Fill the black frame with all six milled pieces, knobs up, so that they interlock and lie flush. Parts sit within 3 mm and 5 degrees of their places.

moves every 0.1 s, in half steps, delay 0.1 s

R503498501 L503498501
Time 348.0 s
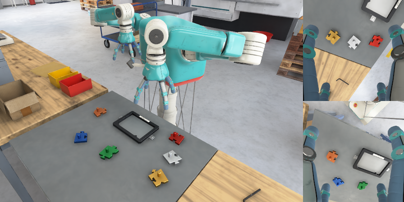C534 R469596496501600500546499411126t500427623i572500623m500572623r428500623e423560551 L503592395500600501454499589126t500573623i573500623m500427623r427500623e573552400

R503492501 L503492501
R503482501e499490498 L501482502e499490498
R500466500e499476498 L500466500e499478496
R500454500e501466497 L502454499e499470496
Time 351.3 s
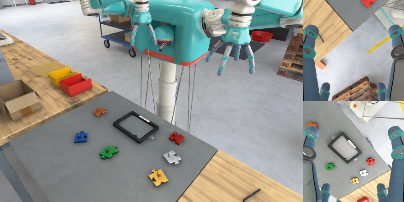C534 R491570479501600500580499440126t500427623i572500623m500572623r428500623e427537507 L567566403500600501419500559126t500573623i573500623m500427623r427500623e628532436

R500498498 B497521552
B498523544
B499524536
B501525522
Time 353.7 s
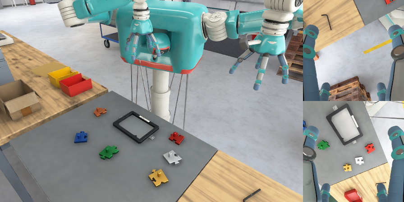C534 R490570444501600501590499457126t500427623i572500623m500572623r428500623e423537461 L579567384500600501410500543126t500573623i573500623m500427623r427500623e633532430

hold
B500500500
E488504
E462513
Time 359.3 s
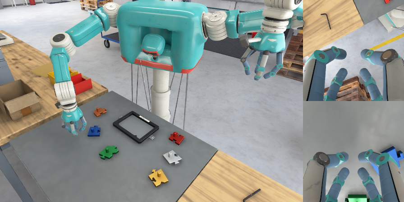C534 R414655418500600501598500521026t500480623i519500623m500519623r481500623e393578483 L580566386500600501410500543035t500524623i524500623m500476623r476500623e633532431

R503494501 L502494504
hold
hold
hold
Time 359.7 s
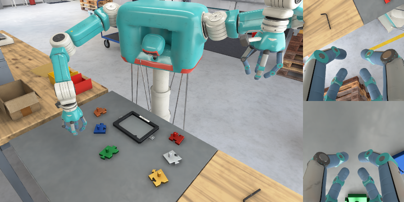C534 R414654418500600500598500521026t500480623i519500623m500519623r481500623e393577483 L580566386500600501410500543035t500524623i524500623m500476623r476500623e633532431

R509486509
R523474520
R547474538
R568484554
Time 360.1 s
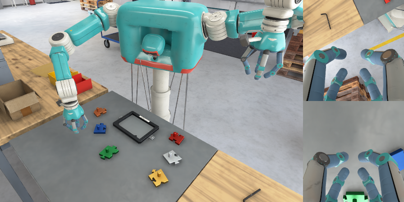C534 R416652419500600500598500521026t500480623i519500623m500519623r481500623e391576484 L580566386500600501410500543035t500524623i524500623m500476623r476500623e633532431

R575500560
R564512551499500498500
R543520535
R522520518
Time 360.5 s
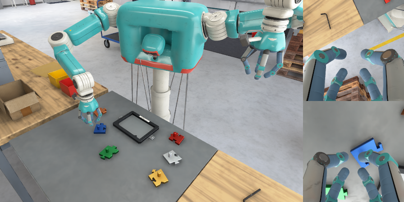C534 R431651431500600500598500521026t500480623i519500623m500519623r481500623e389578487 L580566386500600501410500543035t500524623i524500623m500476623r476500623e633532431

R511512508
hold
hold
hold
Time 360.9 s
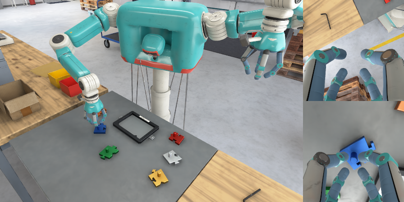C534 R434655433501600500598499521026t500480623i519500623m500519623r481500623e390580488 L580566386500600501410500543035t500524623i524500623m500476623r476500623e633532431

R505506497
R509516496501500502500t500505500i496500500m500496500r504500500
R507524497i495500500m500495500r505500500
R504528498t500505500i495500500m500495500r505500500
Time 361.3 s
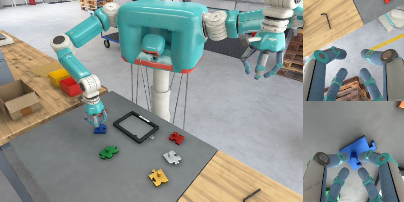C534 R435657433500600500598500521024t500481623i519500623m500519623r481500623e391581487 L580566386500600501410500543035t500524623i524500623m500476623r476500623e633532431

R503526501t500505500i495500500m500495500r505500500 L501498502
R501518502t500505500i495500500m500495500r505500500
R498508501t500505500i495500500m500495500r505500500
Rt500501500m500499500r506500500
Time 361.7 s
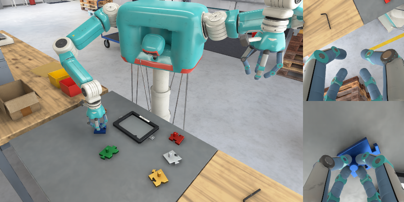C534 R435662432500600500598500521012t500488624i513500624m500513623r487500623e393584487 L580566386500600501410500543035t500524623i524500623m500476623r476500623e633532431

R501500502t500505497i493500496m500492496r507500496
Rt500512493i482500489m500481489r517500489
Rt500519488i473500481m500473481r526500481
Rt500519487i472500480m500472479r527500480
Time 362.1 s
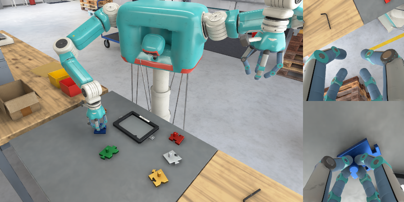C534 R435663432500600500598500521009t500489623i511500623m500512623r489500623e393584487 L580566386500600501410500543035t500524623i524500623m500476623r476500623e633532431

R501496502i473500480
R501492502m500473480
R501486502
R504472503500504500500
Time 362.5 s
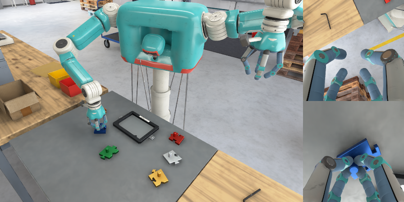C534 R435663432500600500598500521008t500490622i511500623m500511623r490500623e393584487 L580566386500600501409500543035t500524623i524500623m500476623r476500623e633532431

R509458505500512500500
R520450510498534501500e492480497
R534448519498554501500
R542456527500568500500
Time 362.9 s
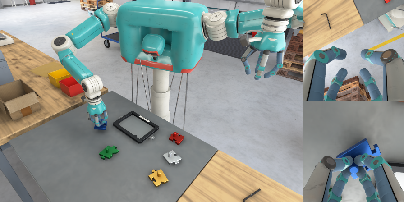C534 R437655433500600500600500509008t500490622i511500623m500511623r490500623e392581487 L580566386500600501409500543035t500524623i524500623m500476623r476500623e633532431

R547466529499576498500
R550478530497580499500
R550484530498582501500
R550490530500582500500
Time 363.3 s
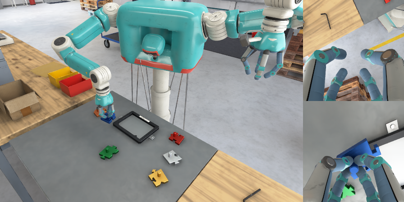C534 R447648439500600499590500456008t500490622i511500623m500511623r490500623e392583487 L580566386500600501410500543035t500524623i524500623m500476623r476500623e633532431

R547494529500580500500
R548498530500580500500
R550500530498582501500
R550504530497582499500
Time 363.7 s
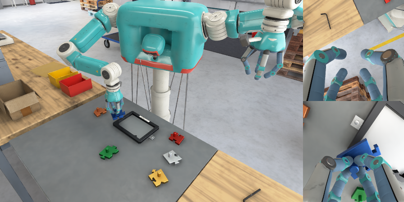C534 R457647445500600500549500413008t500490622i511500623m500511623r490500623e397591487 L580566386500600501409500543035t500524623i524500623m500476623r476500623e633532431

R548508530499580498500
R545512530500578500500
R544516528498576501500
R538522524498564501500
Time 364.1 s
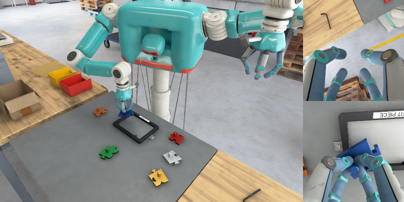C534 R467649451500600500491500400008t500490622i511500623m500511623r490500623e405601489 L580566386500600501409500543035t500524623i524500623m500476623r476500623e633532431

R531524518500550500500e529532515
R519524513500532500500
R511520508500518500500
R504510505
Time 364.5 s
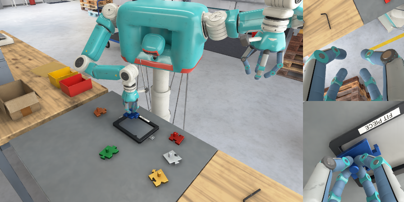C534 R474654455500600500454500411008t500490622i511500623m500511623r490500623e412609492 L580566386500600501409500543035t500524623i524500623m500476623r476500623e633532431

hold
R501498502
hold
hold
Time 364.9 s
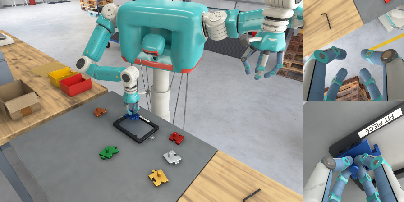C534 R474656456500600500452500413008t500490622i511500623m500511623r490500623e412610493 L580566386500600501409500543035t500524623i524500623m500476623r476500623e633532431

hold
R500498500499504498500
R499500498497508495500
R499502498497506495500
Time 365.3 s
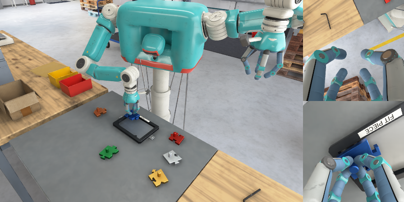C534 R474656456500600500451500413008t500490622i511500623m500511623r490500623e412610494 L580566386500600501409500543035t500524623i524500623m500476623r476500623e633532431

R500502500
R503502501
R503506501
R501508502
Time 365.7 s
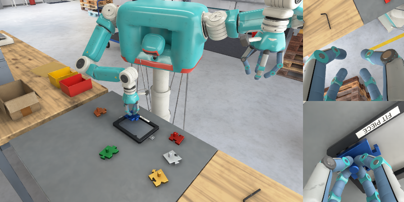C534 R474657455503600499448501414008t500490622i511500623m500511623r490500623e412611495 L580566386500600501409500543035t500524623i524500623m500476623r476500623e633532431

R498508501
R498508501
R501508502
R501508502
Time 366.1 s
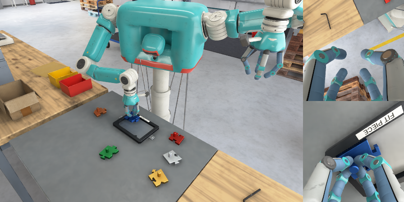C534 R474660455503600499448501414008t500490622i511500623m500511623r490500623e412611496 L580566386500600501409500543035t500524623i524500623m500476623r476500623e633532431

hold
hold
Rt500514492i479501486m500478486r521501486
Rt500505497i492500496m500492496r508500496
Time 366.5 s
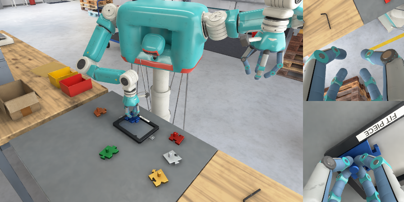C534 R474661455503600499448501414007t500490622i511500623m500511623r490500623e412612496 L580566386500600501409500543035t500524623i524500623m500476623r476500623e633532431

R501498502t500499500i501500500m500501500r499500500
Rt500498500i502500500m500502500r498500500
R501496502t500497500i503500500m500503500r497500500
R500494500t500496500i503500500m500503500r496500500
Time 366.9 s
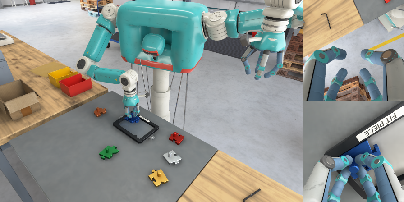C534 R474661455503600499448501414012t500488623i513500623m500513623r488500623e412612496 L580566386500600501409500543035t500524623i524500623m500476623r476500623e633532431

R498482501t500493500i506500500m500506500r493500500
R491466504m500505500
R469450510
R446442517
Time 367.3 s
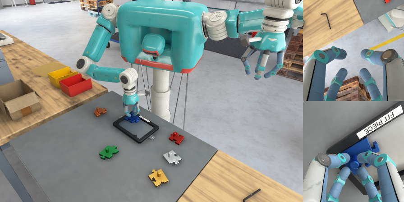C534 R473657456503600499448501414023t500482623i518500623m500518623r482500623e411611496 L580566386500600501409500543035t500524623i524500623m500476623r476500623e633532431

R419448525e421452520
R401458529501502502500e405440534
R391470532e411446556
R389484533503500501500
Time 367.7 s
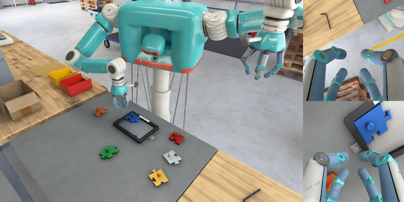C534 R457647460502600499448500415026t500481623i519500623m500520623r480500623e395602501 L580566386500600501409500543035t500524623i524500623m500476623r476500623e633532431

R392500534
R402512531501500502500
R419524525
R442534517501500502500e485494552
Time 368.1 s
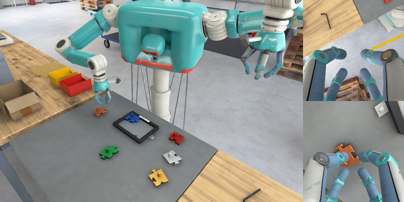C534 R434647467501600500448500415026t500481623i519500623m500520623r480500623e381593518 L580566386500600501409500543035t500524623i524500623m500476623r476500623e633532431

R468534511e499508531
R486526507e504512518
R496512502
R500502500
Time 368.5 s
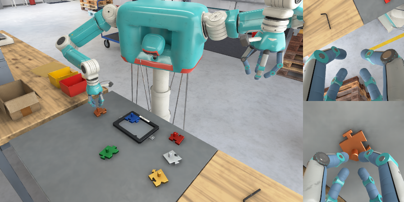C534 R425654470501600500448500415026t500481623i519500623m500520623r480500623e379593526 L580566386500600501409500543035t500524623i524500623m500476623r476500623e633532431

hold
hold
R502508499t500504500i495500500m500495500r505500500
R502520499501500502500
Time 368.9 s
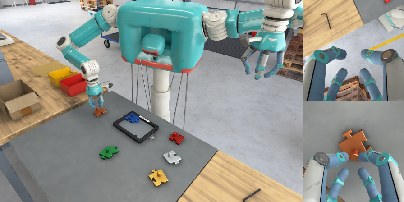C534 R425654469501600500448500415026t500481623i519500623m500520623r480500623e379593526 L580566386500600501409500543035t500524623i524500623m500476623r476500623e633532431

R502528499t500504500i495500500m500495500r505500500
R500528500t500504500i494500500m500494500r505500500
R500522500t500504500i495500500m500495500r505500500
R500516500t500504500i494500500m500494500r505500500
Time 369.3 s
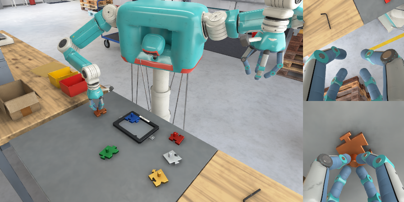C534 R425660469500600501448500415016t500485623i514500623m500514623r485500623e381596526 L580566386500600501409500543035t500524623i524500623m500476623r476500623e633532431

R501508502t500501500i499500499m500494499r506500499
Rt500504498i492500496m500493496r507500496
Rt500512493i482500489m500483489r517500489
Rt500518488i473500481m500474481r526500481
